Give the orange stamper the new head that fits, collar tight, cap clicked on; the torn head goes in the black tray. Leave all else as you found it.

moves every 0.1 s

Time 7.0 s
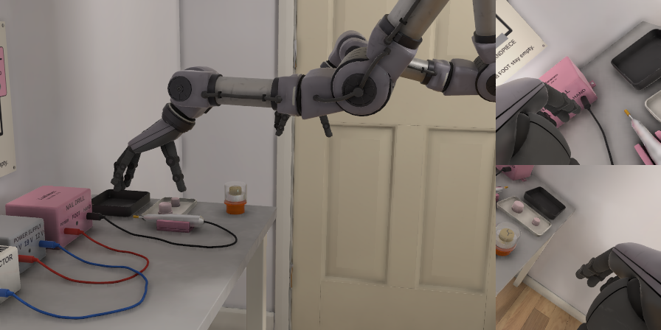C513 R535572647500600500402500522096t515488623i526605624m505606625r484606622l460602603e636536624 L455584571500600500598500479096t515512623i526395624m505394625r484394622l460398603e549528522

hold
hold
R499499502502500501500
R498496504504500503500
R497494506507499506500
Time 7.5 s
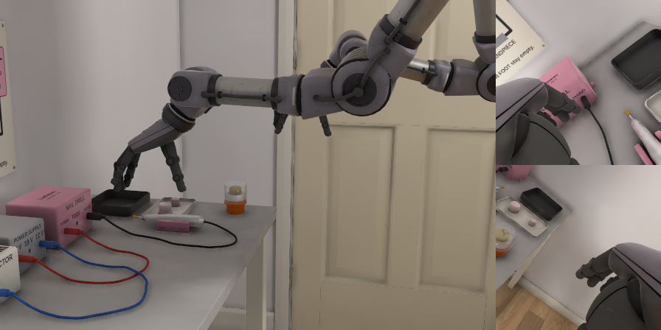C513 R534571648498600503402498522096t515488623i526605624m505606625r484606622l460602603e637536624 L455584571500600500598500479096t515512623i526395624m505394625r484394622l460398603e549528522

R496491508511499508500
R495487510514499510500
R493482511517497512500
R493479511520496512500
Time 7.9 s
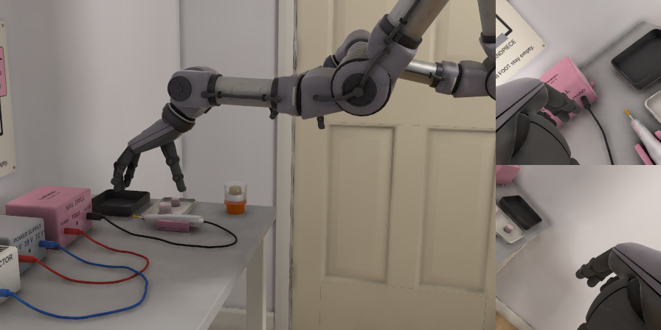C513 R531564654481595525404477515096t515488623i526605624m505606625r484606622l460602603e640536620 L455584571500600500598500479096t515512623i526395624m505394625r484394622l460398603e549528522

R492475510523495513500
R490473507524494514500
R488472503526492514500
R483473497527489514500
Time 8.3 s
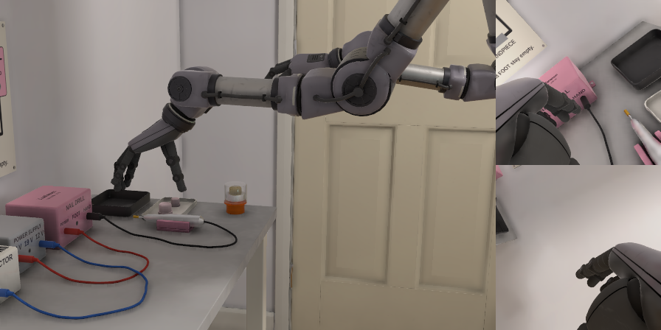C513 R526553657462578550409458497096t515488623i526605624m505606625r484606622l460602603e643536614 L456584571500600500598500479096t515512623i526395624m505394625r484394622l460398603e549528522

R479476490526487514500
R476480482526484513500
R475485473526481511500
R476490462526478510500
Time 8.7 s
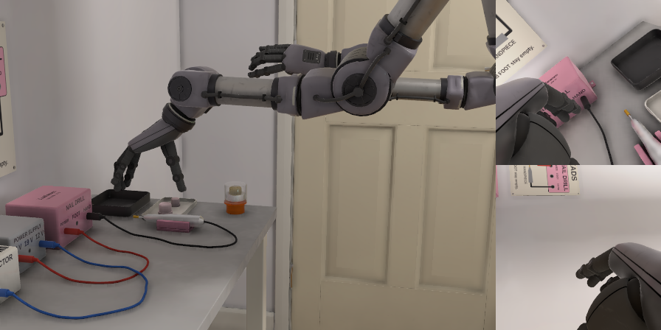C513 R514542648434541563426452454096t515488623i526605624m505606625r484606622l460602603e641537609 L455584571500600500598500479096t515512623i526395624m505394625r484394622l460398603e549528522

R478497453524475508500
R483506446522472505500
R488515439521469503500
R494523434520467501500
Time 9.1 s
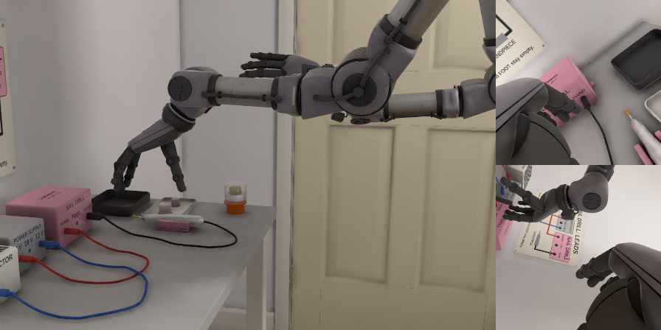C513 R507544623410518540456470416096t515488623i526606624m505606625r484606622l460602603e638539606 L455584571500600500598500479096t515512623i526395624m505394625r484394622l460398603e549528522

R500531432518466500500
R508536433515466497500
R515538438512467495500
R522541441511467494500
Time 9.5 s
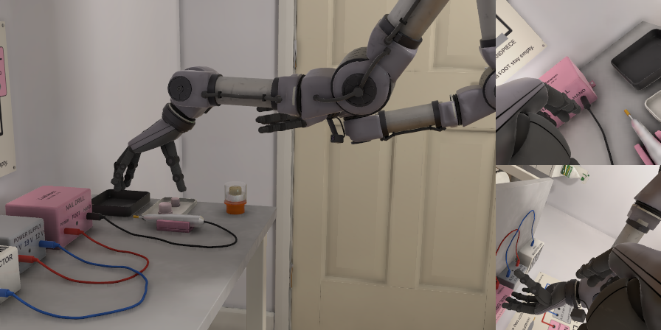C513 R512560593401517499500491400096t515488623i526606624m505606625r484606622l460602603e634540603 L455584571500600500598500479096t515512623i526395624m505394625r484394622l460398603e549528522

R526540447509469493500
R531539453507470491500
R532534461505473491500
R531529468504476492500
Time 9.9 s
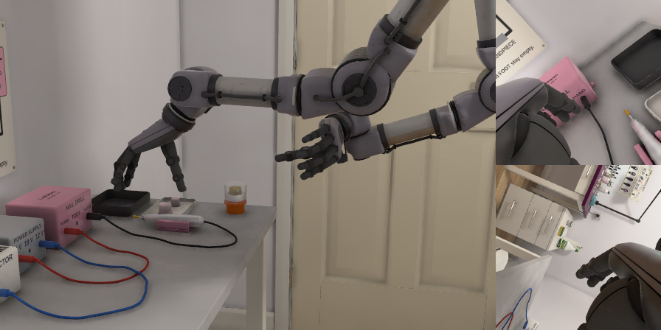C513 R526576573412529462539499408096t515488623i526606624m505606625r484606622l460602603e632540600 L455584571500600500598500479096t515512623i526395624m505394625r484394622l460398603e549528522

R529524474503479492500
R526520480502482492500
R522516485501485493500
R517511489501489495500
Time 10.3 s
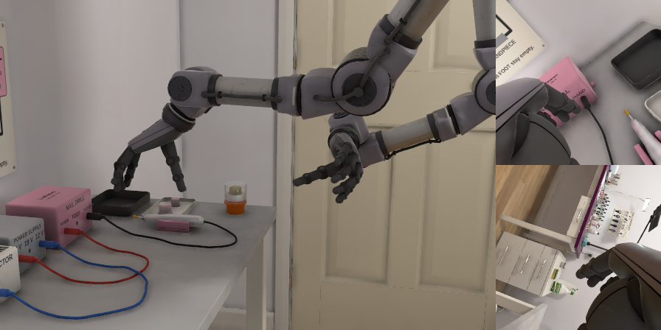C513 R537584564427538443560497420096t515488623i526606624m505606625r484606622l460602603e629541599 L455584571500600500598500479096t515512623i526395624m505394625r484394622l460398603e549528522

R511507493500493497500
R505503497500497498500
R501501500500499499500
hold
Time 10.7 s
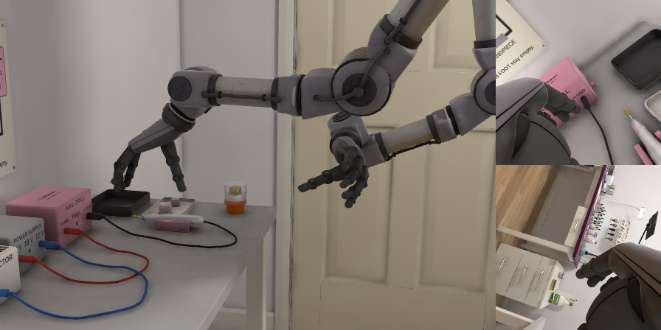C513 R539586562430540440564496423096t515488623i526606624m505606625r484606622l460602603e629541599 L455584571500600500598500479096t515512623i526395624m505394625r484394622l460398603e549528522

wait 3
L499501499
L498502496499499501500
L498502493498498503500
L497503491497497504500
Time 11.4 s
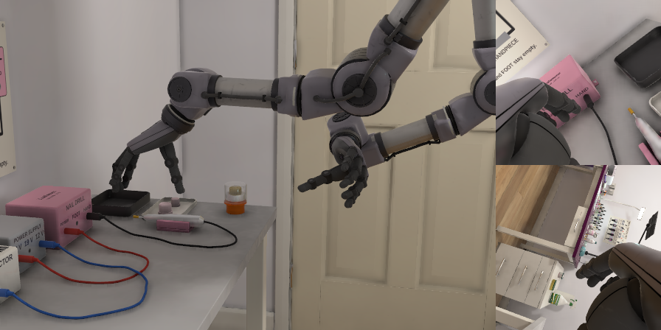C513 R539585563430540440564496423096t515488623i526606624m505606625r484606622l460602603e629541599 L455585570498600498598502481096t515512623i526395624m505394625r484394622l460398603e549529522

L496505489497496504500
L494505487496495505500
L494505484495495506500
L494505482495495507500
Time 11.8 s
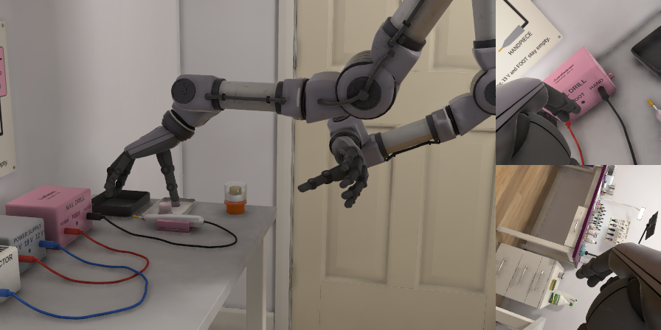C513 R539585563430540440564496423096t515488623i526606624m505606625r484606622l460602603e629541599 L452587564491599492599508487096t515512623i526395624m505394625r484394622l460398603e551530521

L493505479494495509500
L492505477494495510500
L492504476493495511500
L491502474493495512500
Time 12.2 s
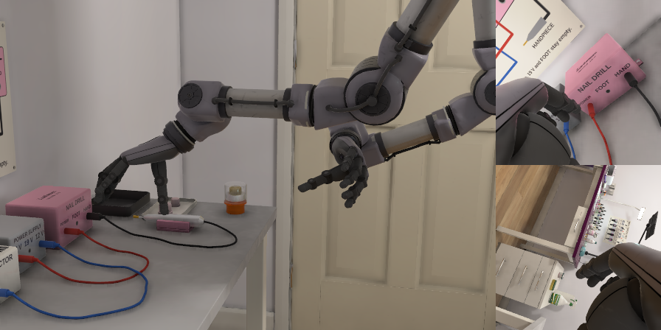C513 R539586563430540440564496423096t515488623i526606624m505606625r484606622l460602603e629541599 L449588555480597484598519493096t515512623i526395624m505394625r484394622l460398603e554532520

L492500474493495513500
L493498473492497514500
L494497474491498515500
L495496475492500515500
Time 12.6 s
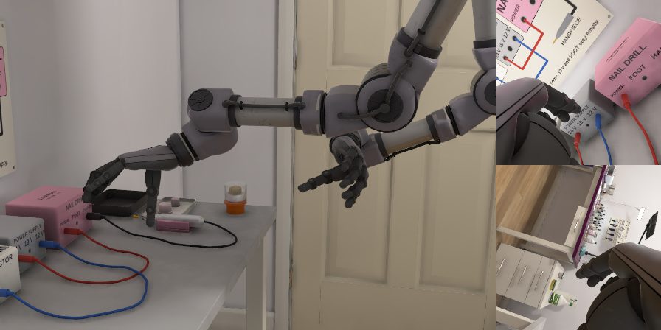C513 R539586562430540440564496423096t515488623i526606624m505606625r484606622l460602603e629541599 L445588542461587471592540495096t515512623i526395624m505394625r484394622l460398603e558534518

L496494476492501516500
L497492477491503516500
L499491481491505514500
L501491483491507513500
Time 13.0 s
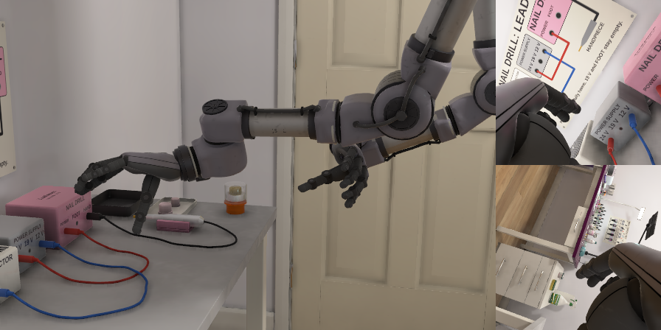C513 R539586563430540440564496423096t515488623i526606624m505606625r484606622l460602603e629541599 L443584532441572463580558485096t515512623i526395624m505394625r484394622l460398603e564537515

L503491484490509513500
L506493487490510511500
L508494490490512509500
L510496492489513506500
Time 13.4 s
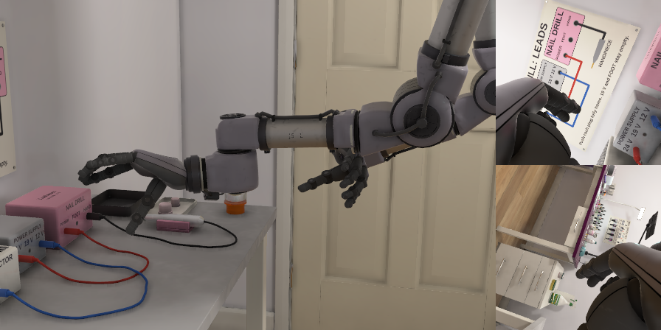C513 R539586563430540440564496423096t515488623i526606624m505606625r484606622l460602603e629541599 L444580527425556465566566464096t515512623i526395624m505394625r484394622l460398603e571539512

L513499493489513504500
L515503493489513501500
R500500500 L518507493488513498500e518504493
L519509489488510497500e518503494
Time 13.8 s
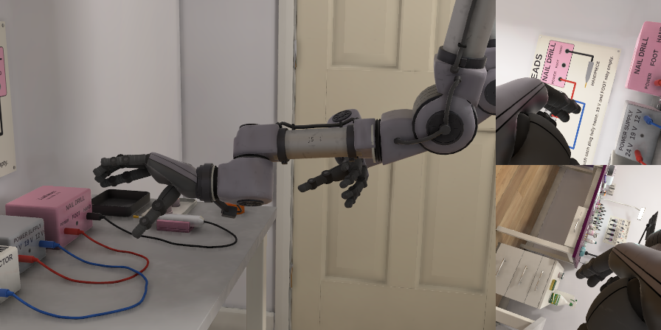C513 R539585563430540440564496423096t515488623i526606624m505606625r484606622l460602603e629541599 L450581524418549472555559441096t515512623i526395624m505394625r484394622l460398603e579541509

L521512486490507496500e518503494
L522514483492504497500e518502493
L521512483495501499500
L519504488499500504500
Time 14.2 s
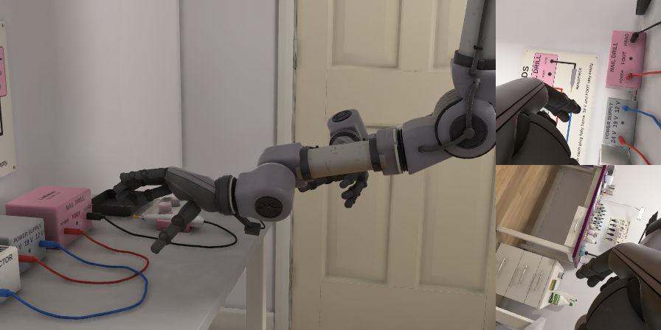C513 R539585562430540440564496423096t515488623i526606624m505606625r484606622l460602603e629541599 L460586517418550472553549431096t515512623i526395624m505394625r484394622l460398603e586542506

L515493495503502509500
L512481506507506514500
L510467519510512517500
L510457530512518517500
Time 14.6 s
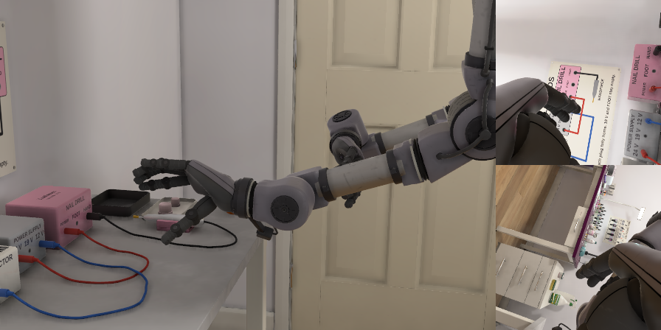C513 R539586562430540440564496423096t515488623i526606624m505606625r484606622l460602603e629541599 L465578520408536483538563432096t515512623i526395624m505394625r484394622l460398603e591542504

L511451539511524516500
L514450544508528514500
L519453546505531511500
L524460545502532506500
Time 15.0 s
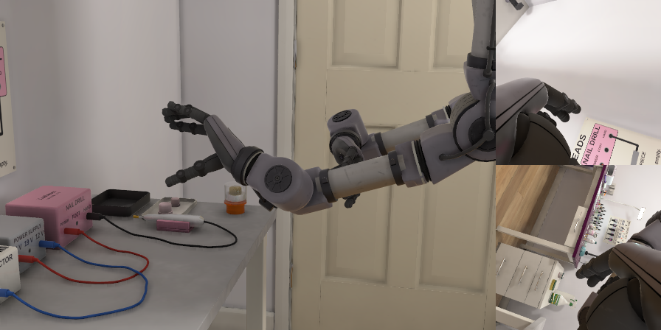C513 R539586562430540440564496423096t515488623i526606624m505606625r484606622l460602603e629541599 L470560537403520517504574433096t515512623i526395624m505394625r484394622l460398603e591542502

L528469543499532502500
L531479540495530499500
L533488535492529496500
L534497531489527493500
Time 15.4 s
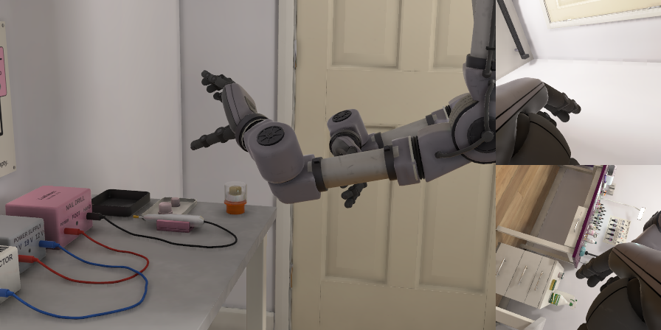C513 R539586563430540440564496423096t515488623i526606624m505606625r484606622l460602603e629541599 L485548558423523559471570435096t515512623i526395624m505394625r484394622l460398603e590543500

L533506524486524490500
L533513519484522487500
L531517512482519486500
L527520505481515485500
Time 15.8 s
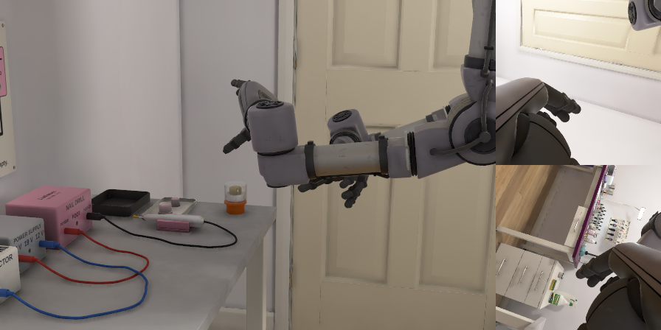C513 R539586562430540440563496423096t515488623i526606624m505606625r484606622l460602603e629541599 L500555567450551570463561430096t515512623i526395624m505394625r484394622l460398603e588543497

L524523499480511485500
L521523495480507485500
L518523491479505485500
L515522488479502486500
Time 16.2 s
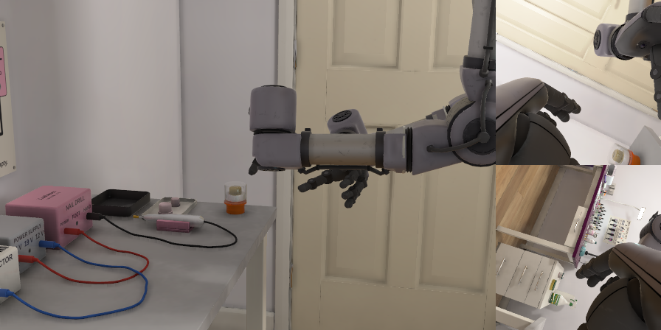C513 R539586562430540440564496423096t515488623i526606624m505606625r484606622l460602603e629541599 L511566565472579555466545418096t515512623i526395624m505394625r484394622l460398603e587543495

L512520486480500487500
L510518484481498488500
L508516484483497489500
L506515483484496490500
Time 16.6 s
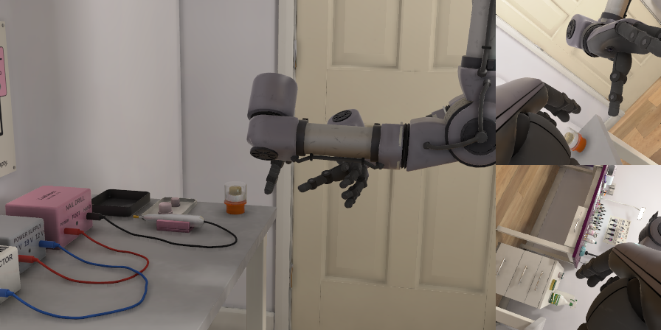C513 R539585562430540440564496423096t515488623i526606624m505606625r484606622l460602603e629541599 L516575557487595529475526407096t515512623i526395624m505394625r484394622l460398603e585543493

L505512484485495492500
L504510485487495494500
L503508487489495495500
L502506489490496495500
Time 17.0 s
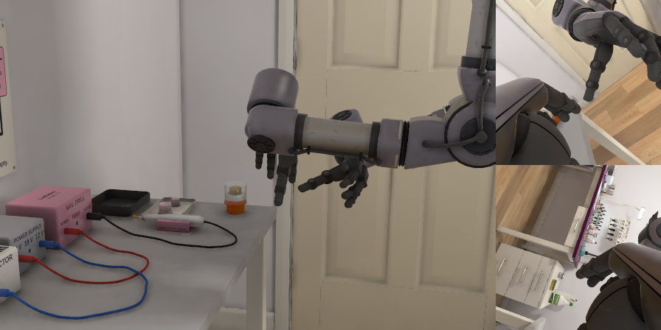C513 R539586562430540440564496423096t515488623i526606624m505606625r484606622l460602603e629541599 L518580551495599512483511402096t515512623i526395624m505394625r484394622l460398603e585543492

L501505491492497496500
L501504493494497497500
L501502495
L501501498499499500500
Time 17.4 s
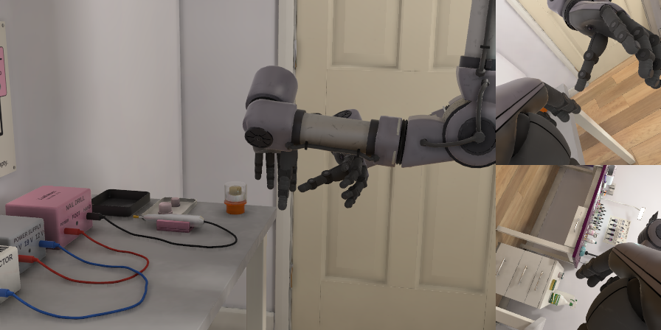C513 R539586562430540440564496423096t515488623i526606624m505606625r484606622l460602603e629541599 L519582546500600501488501401096t515512623i526395624m505394625r484394622l460398603e584543492

hold
hold
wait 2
Lm500505500r500501500
Lm500529496r502518501l501505503
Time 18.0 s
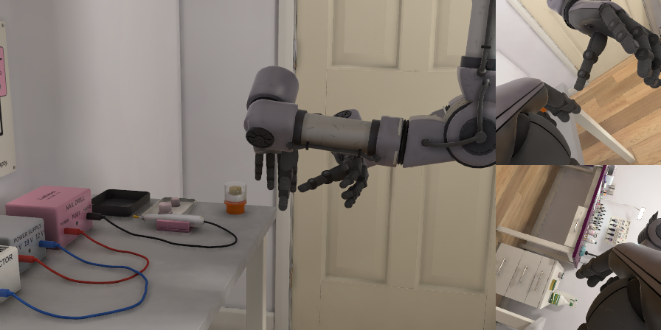C513 R539586562430540440564496423096t515488623i526606624m505606625r484606622l460602603e629541599 L519582546500600500489500401096t515512623i526395624m505395625r484394622l460398603e585543492

Lm500553477r504548490l507532506
Li500501500m500551460r505561461l512559488
Lm500529457r503541450l510554461
Lm500509473r501515463l505527453
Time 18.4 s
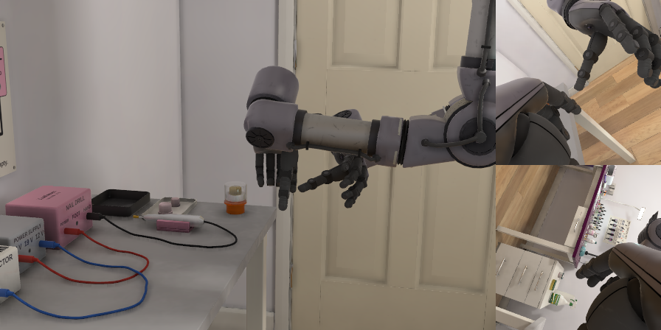C513 R539586562430540440564496423096t515488623i526606624m505606625r484606622l460602603e629541599 L519582546500600500489500401074t515512623i526396625m505452593r489455596l471449600e585543492

Lm500501490r500502482
Lm500500497r500500492l500500491
Ll500500497
B504500494
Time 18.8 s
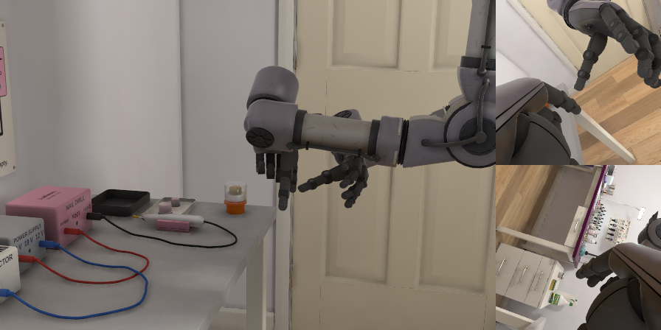C513 R539586562430540440564496423096t515488623i526606624m505606625r484606622l460602603e629541599 L519582546500600500489500401072t515512623i526396624m505456575r489460566l473463561e585543492

B511499481
L498499501 B519498466
B527497453
B534496442
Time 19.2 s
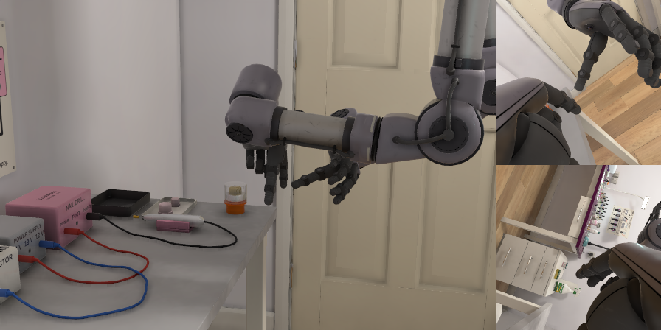C513 R534586571425540447556496417096t515488623i526606624m505606625r484606622l460602603e626541600 L513582557500600500480500402072t515512623i526396624m505456575r489460566l473463560e573543497

B539496434
B542495430
B543494427
B542494427
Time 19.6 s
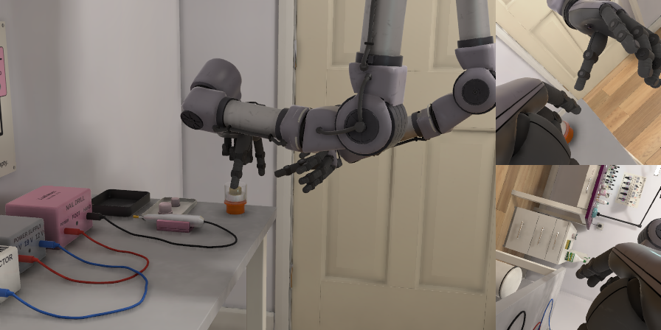C513 R524585593416540463538496408096t515488623i526606624m505606625r484606622l460602603e620541602 L500582583500600500460500408072t515512623i526396624m505456575r489460566l473463560e547543512

B539495431
B535496439
B530497447
B524497459
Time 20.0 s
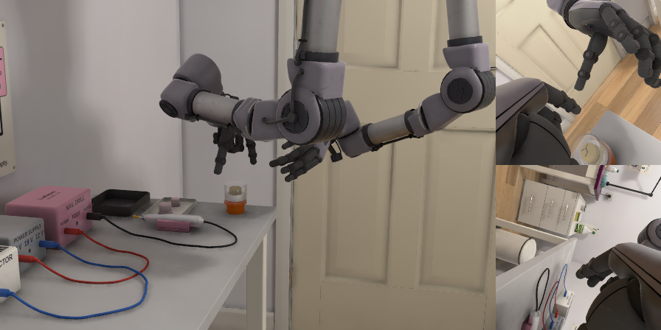C513 R520586614411540480520496402096t515488623i526606624m505606625r484606622l460602603e616541604 L494582609500600500443500418072t515512623i526396624m505456575r489460566l473463560e527543530

B515498474
B507499487
hold
hold
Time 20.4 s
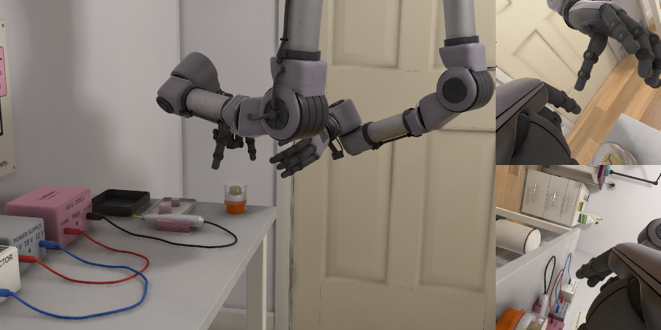C513 R519585620410540485515496401096t515488623i526606624m505606625r484606622l460602603e615541605 L494582617500600500439500421072t515512623i526396624m505456575r489460566l473463560e522543536

hold
hold
R494510500t500501500i500499500m500499500r500499500l500499500 L501512501t500499500i500504501
R488520499t500504501i500496501m500495500r500496500l501497502 L502524501t500496501i499509501
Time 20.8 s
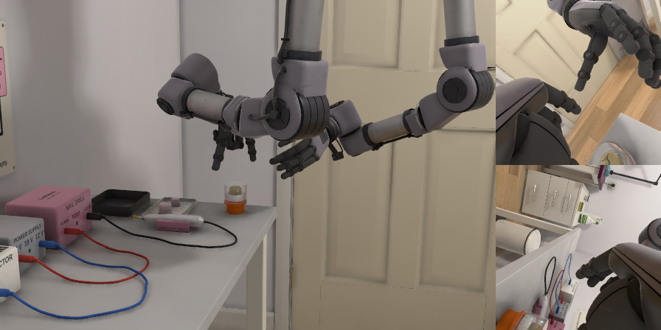C513 R519587619410540485515496401096t515488623i526605625m505606625r484606622l460602603e614541605 L494584616500600501440500420071t515512623i526397625m505456575r489460566l473463560e523543535

R482529500t500507501i499493501m500492500r501492500l501495503 L502527501t500493501i499511501
R479535500t500508501i499491501m500490500r501490500l502493504 L501524501t500491501i499511500
R476533499t500507500i500495500m500495500r501490500l502493503 L500521501t500490500i499510500
R476527498t500505500i500496500m500495500r500495500l501497501 L500517500t500489500i499510500
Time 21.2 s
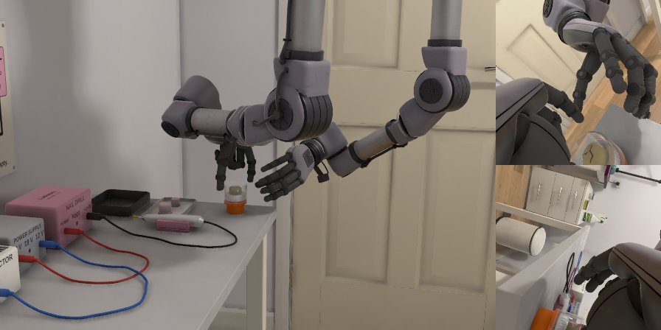C513 R511599619409539484515496401085t515496624i525596626m505597625r485596622l462595607e602543610 L495594617500600500439500420056t515503624i524410626m505456575r489460566l473463560e523543536

R479518498t500505500i500496500m500495500r500497500l500498501 L500510500t500489500i499510500
R482511498i500499500m500499500l500498501 Lt500489500i499510500
R482506498t500512501i500495500m500498500 Lt500489500i499510500
R482503497t500501500i500499500 Lt500489500i500505500
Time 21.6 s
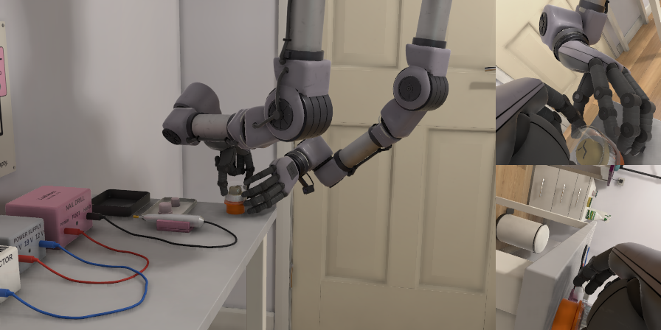C513 R501606618409540484515496401073t515504625i525592626m505593625r485592622l463591608e593542614 L495597617500600501439500420033t515488624i523424626m505456575r489460566l473463560e524543536

R483501497 Lt499500500
R486502498i500501500 Lt501489499i499514497m500500498r500500498l500499498
R492501499 Lt502477496i498526493m500500497r500500497l500500497
R497500500 Lt503469493i498530490m500500497r500500497
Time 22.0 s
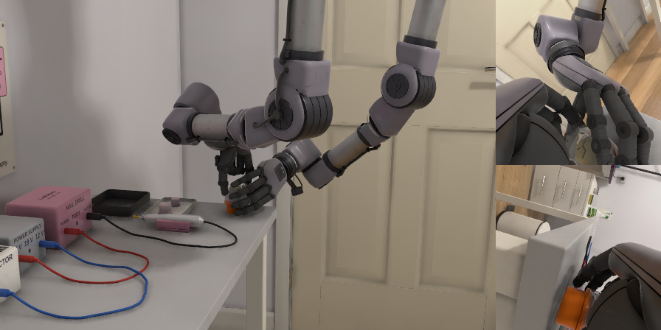C513 R495607617410540485515496401073t515503624i525591626m505592625r485592622l463591608e588541615 L494597617500600501440500420030t514486624i523427625m505456573r489460564l473462558e524543536

Lm500500497r500500497l500500498
R500500500 Lt505467492i497531489m500500497r500500497l500500498
Lt506470493i498529490m500500497r500500497l500500498
Lt506473494i498526492m500500497r500500497l500500498
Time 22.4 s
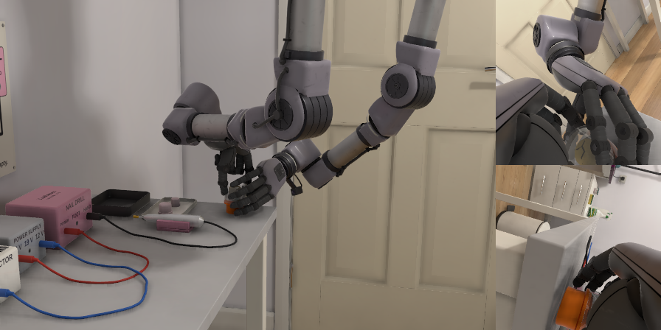C513 R495607617410540485515496401074t515503624i525591626m505592625r485592622l463591608e587541615 L495597617500600501440500420029t512485624i523428625m505456569r489460560l473463555e524543536

Rt501508500i499493500m500508500r499508500l498507497 Lt506477496i498522494m500500497r500499497l500499498
Rt503523500i499486500m500514499r499513498l499506497 Lt505480497i498521495m500500497r500499497l500499498
Rt503522501i499493501m500514498r499513497 Lt504482497i498519495m500500497l500499498
Rt503521500i499487499m500514498r499513496l499504498 Lt504483497i498518495m500500497r500499499
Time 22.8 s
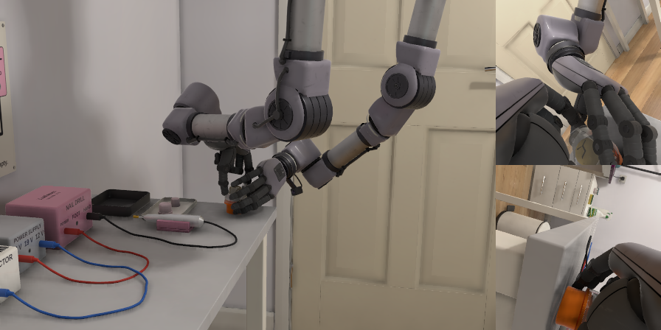C513 R495607617410540485515496401056t518521625i524581626m505604624r484604620l462594607e587541615 L495597617500600501440500420029t514485624i523427626m505456565r488459557l473462553e524543536

Rt503520498i499487498m500514496r499513496l499504498 Lt504484498i499517496m500499498l500499499
Rt503522496i499487498m500514496r499513495l499504498 L500500500499501500500r500499499l500499499
Rt504525494i499487498m500514495r499513494l499504498 Lt503481497i498519495l500499499
Rt504525493m500513494r499512493 L500500500500500500500t502479497i498520495l500499499
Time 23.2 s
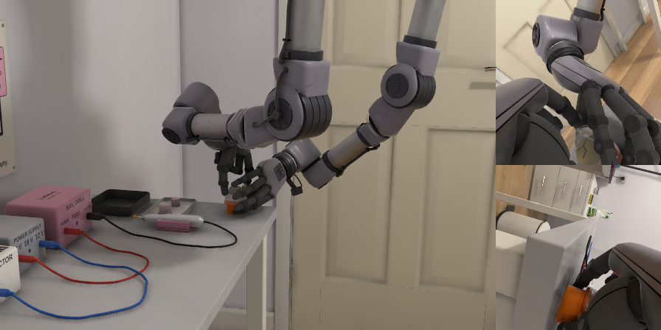C513 R495607617410540485515496401057t519530626i524581626m505623620r482621614l461597606e587541615 L495597617500600500439500421031t516486624i523427626m505455563r488457556l472460551e523543536

Rt503525493m500513493r499512492l499504498 L500500500t502478496i498520494
Rt503525493m500510494r499511493l499504498
Rm500507497l499504498
Rm500505498r499505497l499504497
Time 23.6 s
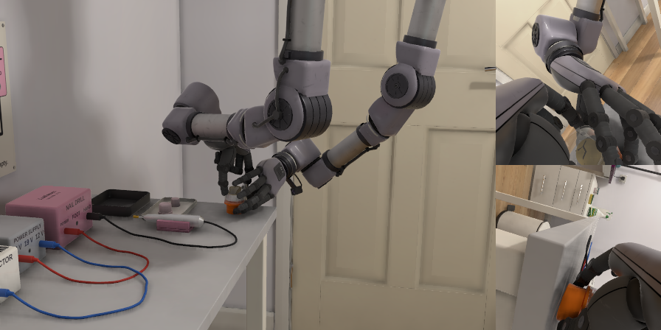C513 R495607617410540485515496401063t519532626i524582626m505637612r481635605l460602603e587541616 L495597617500600500439500421031t515487624i523428625m505455563r488457556l472460551e523543536

Lt503477496i498520494
Li498521494
L500497500
L500494500
L500491500
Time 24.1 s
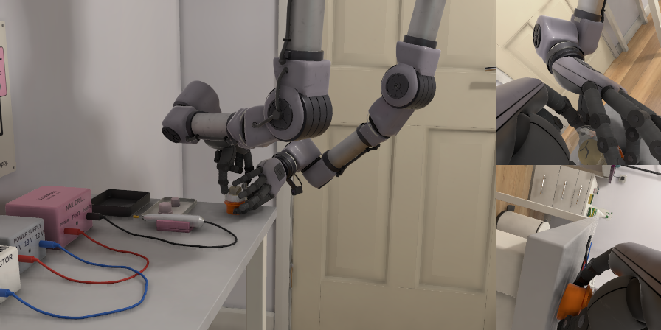C513 R495607617410540485515496401064t519533626i524583626m505640611r481638604l460602603e588541615 L494596616500600500439500421030t515487624i523428625m505455563r488457556l472460551e523543536

L500489500
L500481500
L500473500
L500473500
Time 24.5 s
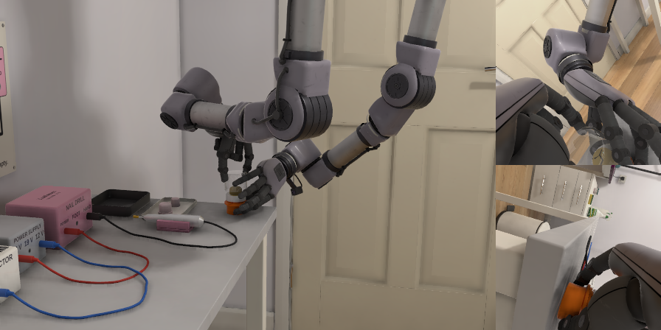C513 R495607617410540485515496401063t519534626i524584626m505640611r481638604l460602603e587541615 L495588617500600500439500421030t515486624i523428625m505455563r488457556l472460551e523543536

L500479500
L500488500
hold
hold
